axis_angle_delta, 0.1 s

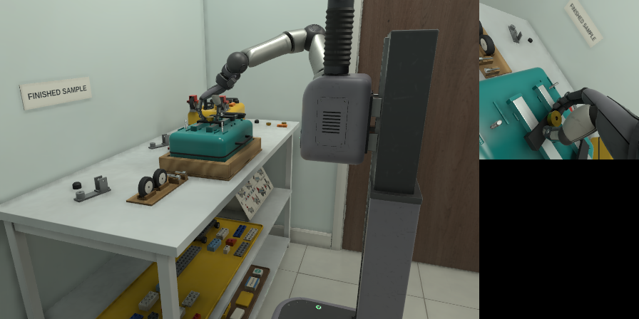R 467 -143 923, -1 0 -100, 99 16 -1, 34, tips 13 16 104, 20 63 106, 5 62 105, -9 34 55. Base. Camera -35 922 1153, 33 -89 -31, -94 -35 -1

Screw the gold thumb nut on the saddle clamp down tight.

position: 0.2 -0.1 0.0; rotation: 0.00 -0.02 1.00 31.6; gripper: 2.4; thumb: 0.0 0.6 0.0; index: 0.0 -0.7 0.0; middle: 0.0 -0.6 0.0; ring: 0.0 0.0 0.0
